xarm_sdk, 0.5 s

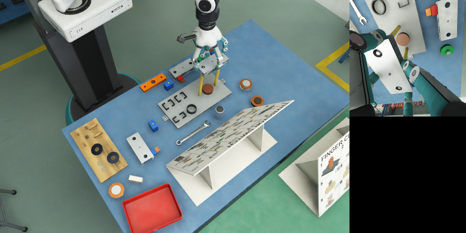R 576 251 203, 9 0 -100, -21 98 -2, 81, tips 0 -67 146, -2 -5 147, -5 5 147, -41 59 146, -64 -18 147. Base. Camera 1035 -326 1025, -36 33 -87, 67 74 0
arm.set_servo_cartesian([576.2, 250.6, 203.0, -178.9, 5.1, -167.8])
arm.set_gripper_position(437)
arm.move_thumb(0.0, -67.0, 146.3)
arm.move_index(-1.6, -4.7, 147.1)
arm.move_middle(-4.6, 4.8, 146.8)
arm.move_ring(-41.3, 59.5, 146.2)
arm.move_little(-64.4, -18.1, 146.8)
base.move(0.0, 0.0, 0.0)

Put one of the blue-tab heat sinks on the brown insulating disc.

arm.set_servo_cartesian([576.3, 250.8, 194.8, -178.7, 5.5, -167.3])
arm.set_gripper_position(356)
arm.move_thumb(-1.0, -36.2, 142.4)
arm.move_index(-31.6, 10.8, 119.6)
arm.move_middle(-19.9, -27.3, 115.4)
arm.move_ring(-24.3, 12.0, 138.7)
arm.move_little(-26.4, 4.9, 137.8)
base.move(0.3, 0.2, 0.0)
